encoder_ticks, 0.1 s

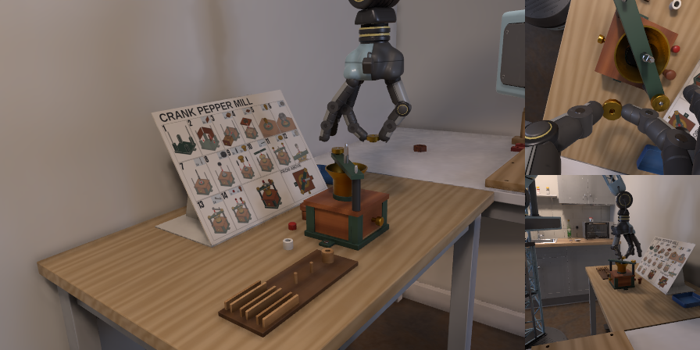R joints -15 41 10 111 -13 29 -32, 627 244 1023, 0 0 -100, 40 91 0, 21, tips 0 -24 175, 30 94 176, 0 21 177, -30 94 176. Torso joints 691. Base. Camera -302 478 1212, 96 0 -28, -2 -100 -6
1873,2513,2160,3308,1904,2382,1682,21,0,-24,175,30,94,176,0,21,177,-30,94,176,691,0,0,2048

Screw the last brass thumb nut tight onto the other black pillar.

1905,2502,2221,3333,1828,2389,1503,7,0,-16,173,30,94,176,0,9,173,-30,94,176,692,0,0,2048
